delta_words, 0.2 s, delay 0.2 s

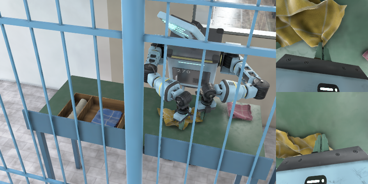R 256 1150 1279, 2 100 3, -67 4 -74, 2. L 395 1139 1353, -2 100 8, 97 0 25, 3. Base. Camera 1170, 0 58 82, 100 0 0

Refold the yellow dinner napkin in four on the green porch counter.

R right 1 up 6 away 1 tipaway 0 close 2 L right 0 open 2 B500500500
